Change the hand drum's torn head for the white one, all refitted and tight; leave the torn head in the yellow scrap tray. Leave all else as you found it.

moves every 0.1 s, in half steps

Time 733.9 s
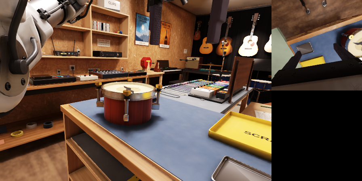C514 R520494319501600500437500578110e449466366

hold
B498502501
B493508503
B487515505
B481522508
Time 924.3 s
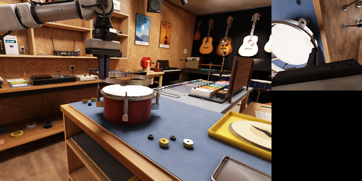C514 R472523381500600499427499431006e387483358

hold
R501498499
R501498499503498497500
hold
hold
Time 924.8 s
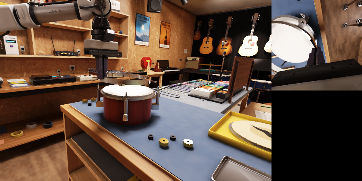C514 R471523382500600500428500430006e386484358

hold
R512502490504500498500
R522508479504498498500
R522512479504498498500
R516512485
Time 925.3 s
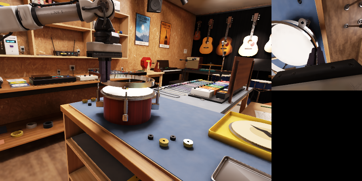C514 R474525379500600502429501430006e388484359

R508512491
R503512497
R500512500
R500512500500500500500
hold
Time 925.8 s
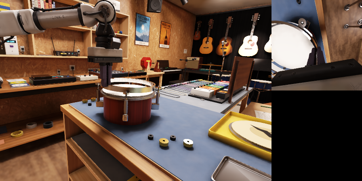C514 R475529377499600501429500430006e388486359

R501500501
hold
hold
R500498500
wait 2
R501502501500500500500
R503506503499500501500
R503506503499500501500
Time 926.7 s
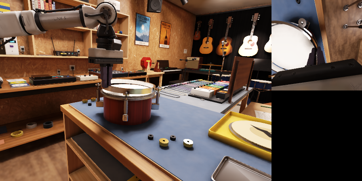C514 R476530378498600500429498430006e390487359

R503504503500500500500
R499502501
R496504499
R497504497504498496500e487496499
R497504497e490496499
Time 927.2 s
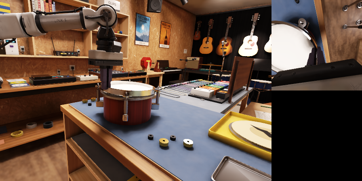C514 R475532377498600499429499430006e389487360

R497504500504500496500e492500500
R496506502e492502500
R500504500503498497500
R503504497504498498500
R501504499504500498500
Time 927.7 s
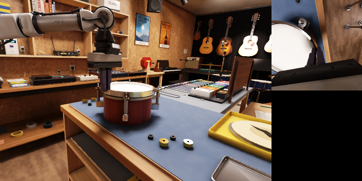C514 R475533377501600501429501429006e387488359

R500502500503500497500
R500502503504500496500
R500502503
hold
hold
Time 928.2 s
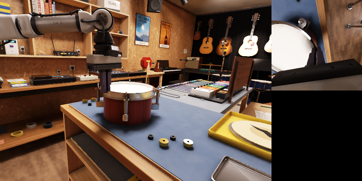C514 R475535377502600503429504430006e386488360

hold
hold
hold
hold
hold
R500500500501500499518
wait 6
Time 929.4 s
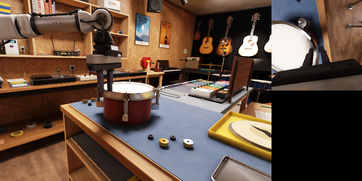C514 R475534377502600504429504430024e386488360

hold
R500486500
R503472500499502501500
R511468494496516504500
R522470488493536505500
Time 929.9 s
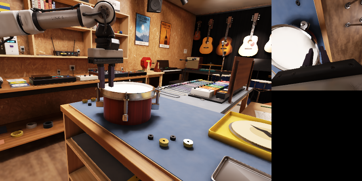C514 R477529377501600501423502436024e388487359

R537474480494558503500e547490499
R550480475499576501503e551492498
R557488473503584500500e558502499
R560494473501588499504e557504497
R561498472500588500500e559504495
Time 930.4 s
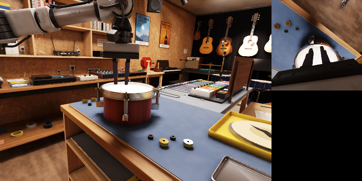C514 R489525371500600500400500496024e402486359

R561498472500588500505e559504492
R561500472501588499500e560504490
R561500472501588499500e557502488
R561500472500586500500
R561500472500586500500
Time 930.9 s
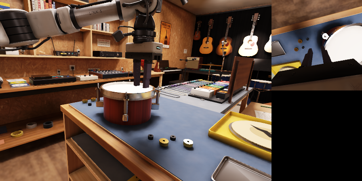C514 R506525363500600500429500571029e419487356

R560504473501588499500
R556506475501588499503e550504481
R550512478501588499500e547502481
R547520478501588499500e540510483
R542528481501588499500e539512484
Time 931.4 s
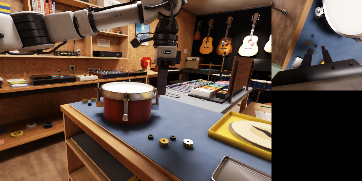C514 R522529356500600500512500599032e433489351

R536534484500588500500e532518486
R531542487500588500500e526524489
R528548487501588499500e521524492
R522556491501588499500e510528495
R515562492501586499500e513532498
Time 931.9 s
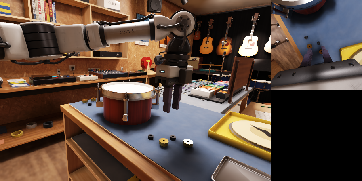C514 R529542353500600500582500558032e440495348

R514564494501586499500e510530498
R514560494500584500500
R513550495500568500500
R510538495501550499500
R504520498501528499500
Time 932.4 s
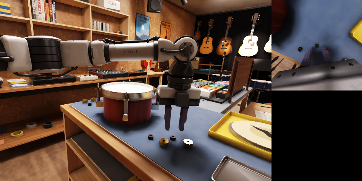C514 R532556351500600500600500499032e443503347

R500506500500510500500
hold
hold
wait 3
R500516500
R500530500
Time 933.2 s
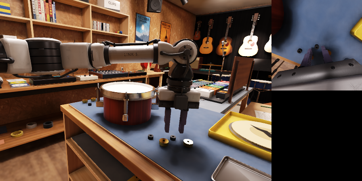C514 R532558351500600500600500498032e443504347

R500536500
R500530500500500500468e500512500
R500518500e500504500
Re500500500
hold
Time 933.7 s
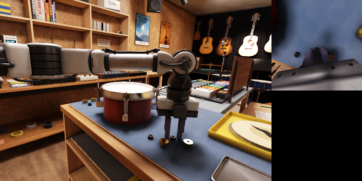C514 R532563351500600500600500498027e442507347

hold
hold
hold
hold
R500490500
R500478500
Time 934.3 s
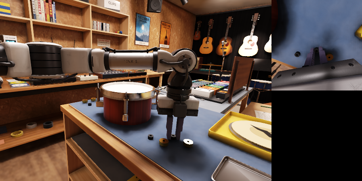C514 R532562351500600500600500498016e442507347

R497462500
R494448500
R492426503e496462502
R487410505500498500500e493448502
R482402508e483448504
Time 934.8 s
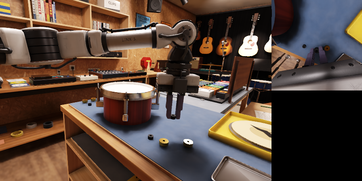C514 R530543352500600500600500499016e441498347

R472404510e480454507
R454418518499498501500e462462514
R435436524e443468524
R421458530e426476530
R411478535500498500500e411474532
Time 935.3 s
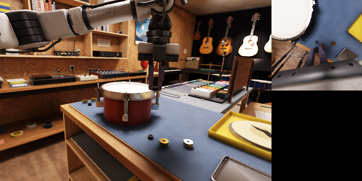C514 R514525358500600500600500500016e429488353

R408494535e405480530
R411500532499498501500e413492524
R426502527e433504517
R447500519e452504511
R472500510e475498504
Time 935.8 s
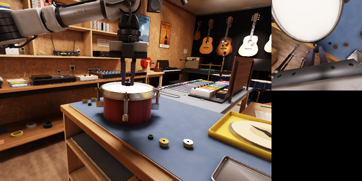C514 R495525365500600500600500501016e408486358

Re492496500
hold
hold
hold
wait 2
R500514500
